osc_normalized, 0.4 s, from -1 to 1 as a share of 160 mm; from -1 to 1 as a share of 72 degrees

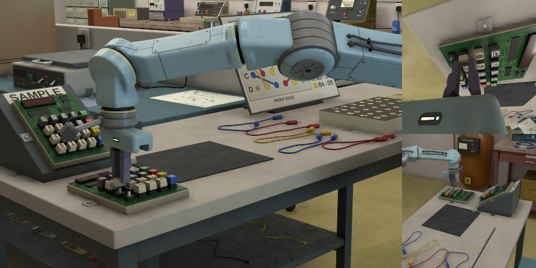R 652 -410 919, 5 0 -100, -2 -100 0, 15. Camera 1334 548 1259, -66 -71 -23, -73 68 -2

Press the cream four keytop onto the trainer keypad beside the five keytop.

[0.014, -0.004, -0.171, 0.000, 0.000, 0.000, 1.00]
